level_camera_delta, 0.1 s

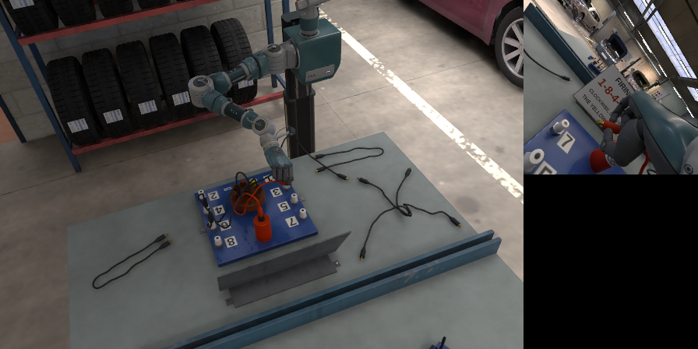R -22 1129 1151, 0 89 -45, 47 -39 -79, 4, tips 19 32 107, 18 58 109, 7 45 63, -10 43 56, -22 41 51. Base. Camera 1283, -6 68 73, 100 9 0

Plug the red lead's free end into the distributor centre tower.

R487496510489485509496t500509495i502491495m500500500r500500500l501500500 B500500500
